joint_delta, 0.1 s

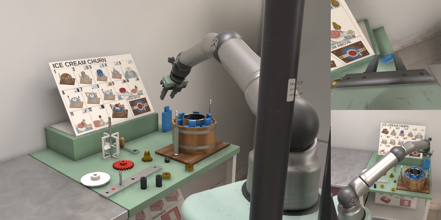R joints 19 66 15 44 -1 34 -21, 873 -151 173, 62 5 -78, 8 -100 0, 43. Torso joints 574. Base. Camera -409 505 512, 86 -43 -27, -45 -89 -1

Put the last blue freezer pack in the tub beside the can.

R493546503432502509496503 B500500500
